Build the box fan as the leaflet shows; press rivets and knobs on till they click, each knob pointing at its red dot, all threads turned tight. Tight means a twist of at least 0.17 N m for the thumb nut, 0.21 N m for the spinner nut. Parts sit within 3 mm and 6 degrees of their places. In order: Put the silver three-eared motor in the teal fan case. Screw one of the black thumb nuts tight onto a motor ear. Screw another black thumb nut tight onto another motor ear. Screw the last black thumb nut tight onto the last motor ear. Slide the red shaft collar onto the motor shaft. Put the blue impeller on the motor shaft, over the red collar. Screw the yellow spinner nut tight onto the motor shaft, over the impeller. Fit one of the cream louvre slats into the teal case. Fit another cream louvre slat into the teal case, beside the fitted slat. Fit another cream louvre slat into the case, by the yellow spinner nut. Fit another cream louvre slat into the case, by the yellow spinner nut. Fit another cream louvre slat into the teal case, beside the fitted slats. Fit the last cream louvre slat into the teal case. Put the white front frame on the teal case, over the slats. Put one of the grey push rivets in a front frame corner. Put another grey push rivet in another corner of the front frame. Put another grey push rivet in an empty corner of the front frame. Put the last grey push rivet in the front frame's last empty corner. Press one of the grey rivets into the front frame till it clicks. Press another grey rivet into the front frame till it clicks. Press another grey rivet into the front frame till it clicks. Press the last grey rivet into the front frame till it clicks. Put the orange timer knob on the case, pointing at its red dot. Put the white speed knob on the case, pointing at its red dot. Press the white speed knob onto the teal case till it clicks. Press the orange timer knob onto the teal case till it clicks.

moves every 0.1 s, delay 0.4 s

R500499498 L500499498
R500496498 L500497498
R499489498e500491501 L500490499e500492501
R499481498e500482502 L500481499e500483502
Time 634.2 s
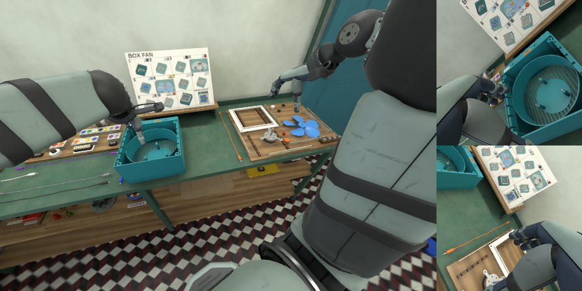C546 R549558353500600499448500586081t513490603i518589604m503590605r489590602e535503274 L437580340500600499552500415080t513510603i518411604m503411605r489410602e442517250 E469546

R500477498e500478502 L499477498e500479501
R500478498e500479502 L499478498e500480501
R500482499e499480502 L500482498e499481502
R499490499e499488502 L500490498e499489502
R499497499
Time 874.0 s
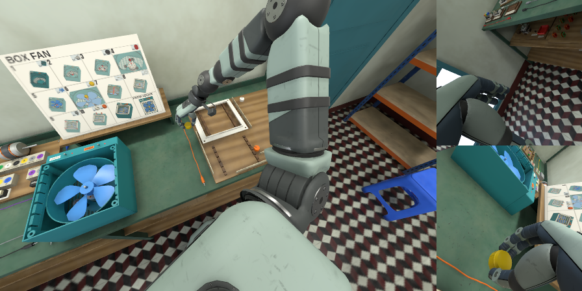C557 R468618350501600501402501480022t513522604i520557605m505558606r492536547e531521326 L377617149500600500600500507080t513510603i518411604m503411605r489410602e408519187 E457557

R502499500
hold
hold
B501506503
B504516509
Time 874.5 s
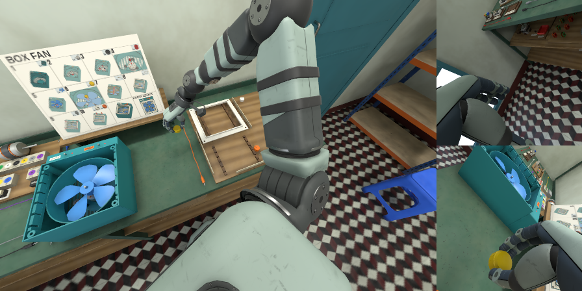C557 R460617345500600500405500469023t513522605i519557605m505558606r492536547e524521325 L377617149500600500600500507080t513510603i518411604m503411605r489410602e408519187 E457557

B507528516
B509538522
B510547527
B512553531
B512556533
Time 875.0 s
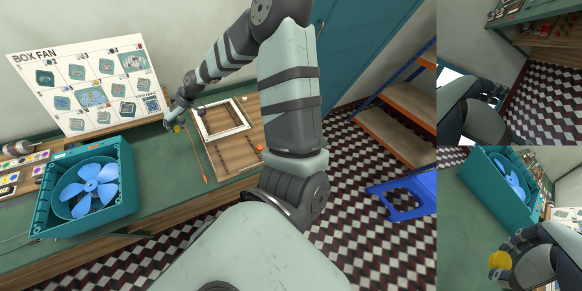C557 R459617345499600500405499469023t513522605i519557605m505558606r492536547e524521324 L377616149499600500600501507080t513510603i518411604m503411605r489410602e407519187 E457557

B512557533
B512556533
B512553531
B511547528
B509539523
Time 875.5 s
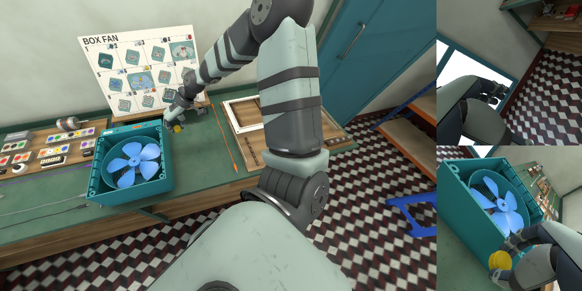C557 R460616345500600500405500469023t513522605i519557606m505558606r492536547e529521326 L377617149500600500600500507080t513510603i518411604m503411605r489410602e411519190 E457557

B507529517
Rt499515496i499493498 B504518511
B501507504
hold
hold
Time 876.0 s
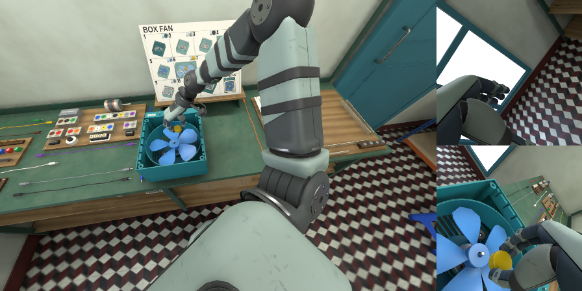C557 R461616346500600500405500469023t513522605i519557606m505558606r492536547e528521326 L378617150500600501600500507080t513510603i518411604m503411605r489410602e411519189 E457557

hold
hold
hold
hold
hold
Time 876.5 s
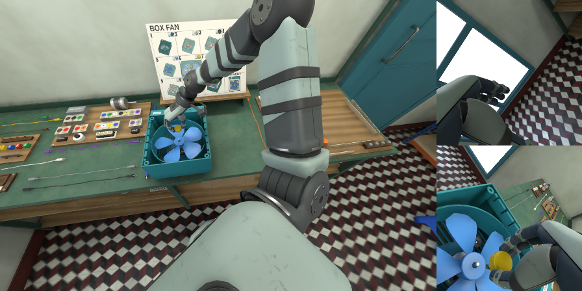C557 R460616345500600500405500469023t511522605i519557605m505558606r492536547e524521325 L377616149499600500600501507080t513510603i518411604m503411605r489410602e407519187 E457557

Rt502516496
hold
R500502499
R497513498
R494525498500499500500
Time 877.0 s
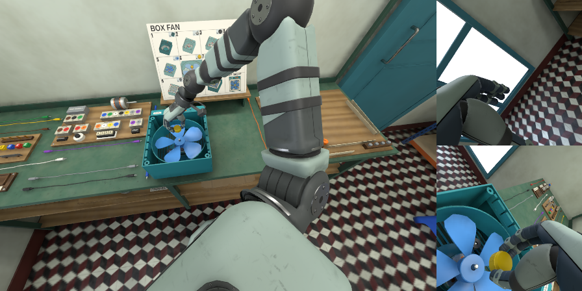C557 R460616345500600500405500469023t511522605i519557605m505558606r492536547e524521325 L377617149500600500600500507080t513510603i518411604m503411605r489410602e408519187 E457557

R496529499
R499525500
R501514499
hold
hold
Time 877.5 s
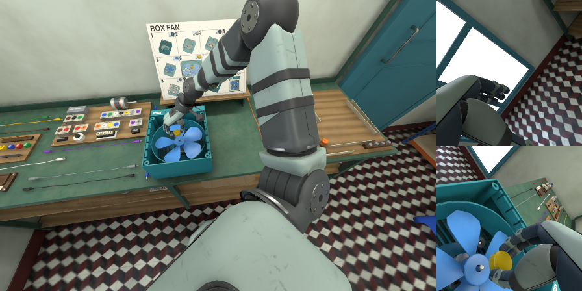C557 R458624345500600500405500468023t512522605i519557605m505558606r492536547e521524327 L377617149500600500600500507080t513510603i518411604m503411605r489410602e408519187 E457557

hold
hold
hold
R501500501
R502500501
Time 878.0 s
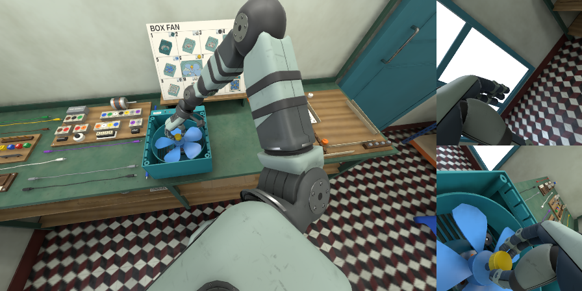C557 R458629344500600500405500468023t512522605i519557605m505558606r492536547e519528330 L377617149500600500600500507080t513510603i518411604m503411605r489410602e408519187 E457557

hold
hold
R501499500
hold
R501502500
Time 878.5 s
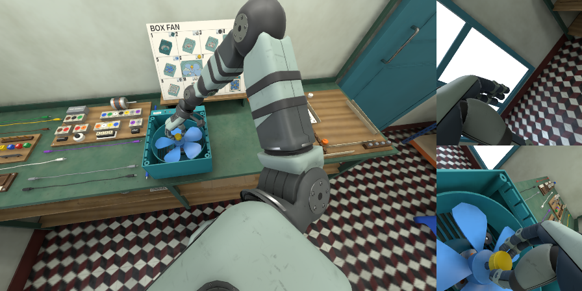C557 R458629345500600500405500468023t512522605i519557605m505558606r492536547e519529330 L377617149500600500600500507080t513510603i518411604m503411605r489410602e408519187 E457557

R501506499
R501509498
R501511499
R501509499500511500500
R501504500500532500500
R501501500500547500500
R501501500499552500500
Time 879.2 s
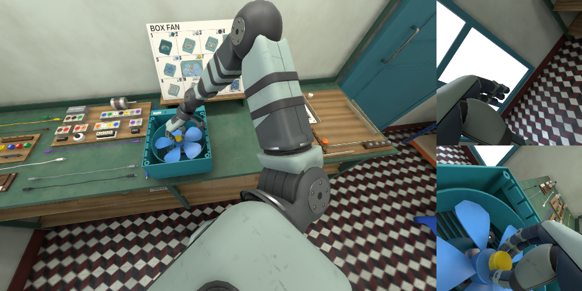C557 R458632344500600500405500468023t512522605i519557605m505558606r492536547e518530330 L377617149500600500600500507080t513510603i518411604m503411605r489410602e408519187 E457557

R501501500499552500500
R502502500500550500500t503516496i499493498m500492498e472492480
R502502500500548500500e471499484
R502502500500547500500
R502502499500547500500
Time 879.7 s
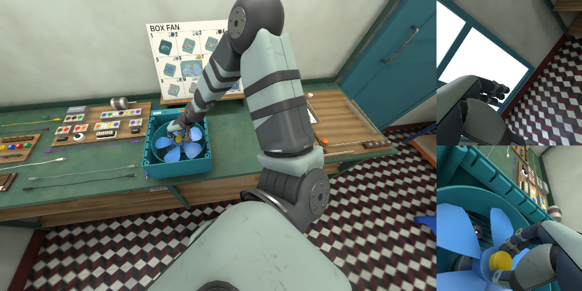C557 R458634345500600499407501537023t511521605i519556605m505557605r492536547e516526327 L377617149500600500600500507080t513510603i518411604m503411605r489410602e408519187 E457557

R502502499500549499500
R502502499499551499500
R502502499500553500500e471523491
R503502499500553500500
R503502499499553500500
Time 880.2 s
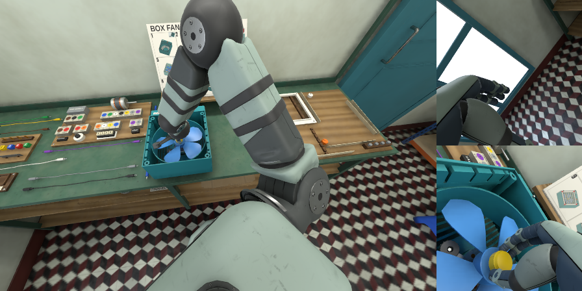C557 R458634345500600500470500595023t512522605i519557605m505557606r492536547e498524315 L377617149500600500600500507080t513510603i518411604m503411605r489410602e408519187 E457557

R503502498499553500500
R503502498499553500500
R503503498499553500500e478536494
R503503498499553500500e478537490
R502502497498553500500t500516496m500493498e481537491
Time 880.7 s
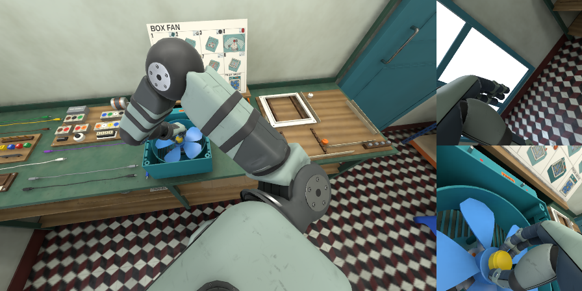C557 R458633345499600501563500578023t513522605i519557605m505557606r492536547e484535309 L378617150500600500600500507080t513510603i518411604m503411605r489410602e408519187 E457557

R502502498498553500500
R501502498499552500500e498530510
R501502497499552500500e509515521
R502502497499553500500t499516495e518507530
R502501498499553501500e524505535
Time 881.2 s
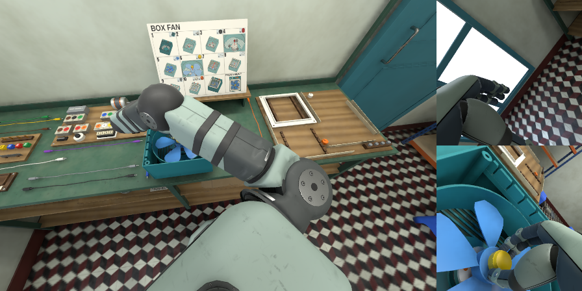C557 R459634345500600500600500490023t514521605i519556605m505556606r492536547e474552306 L378617149500600500600500507080t513510603i518411604m503411605r489410602e409519187 E457557

R501501498499549501500e528503536
R501501498498531500500
hold
hold
R500501498500501501500
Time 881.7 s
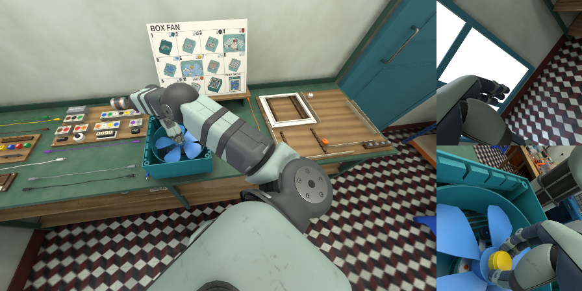C557 R458634345500600501548501412023t512521605i519556605m505556606r492536547e480560318 L378617149500600500600500507080t513510603i518411604m503411605r489410602e408519187 E457557

hold
hold
Rt502523493i499491497m500491496r500500501
Rt505538482i498483493m500483492
Rt509550467i497475488m499475486e494508496
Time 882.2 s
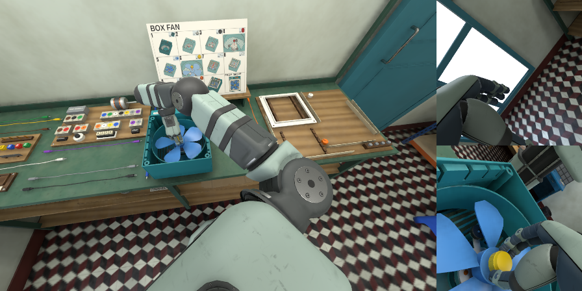C557 R458634345500600501530500405023t512521605i519556605m505556606r492536547e484560323 L377617149500600500600500507080t513510603i518411604m503411605r489410602e408519187 E457557

R501501498499499500500t505539481i498482493m499482492
R501501498499497500500t501512497i499495499m499494498
R501500498500492500500t500499500i499501500m500501500r500500499
R501500499500474501500t500498500i499502500
R500500501500456501500t499499500m500502500
R500499501500449500500t499499500i500501500
